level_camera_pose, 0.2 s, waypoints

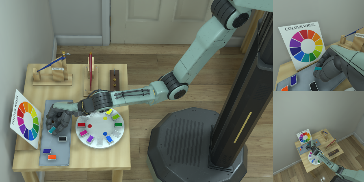R -259 1435 819, -45 76 -47, -72 0 69, 5, tips 20 39 149, 21 73 150, 8 52 85, -13 48 76. Camera 1460, 5 81 58, 100 -6 0
R435859455455576453428500569005t500500500i500500500m500500500r500500500

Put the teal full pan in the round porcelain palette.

R435855454455576453427500569000t500504499i500497499m500500499r500500499
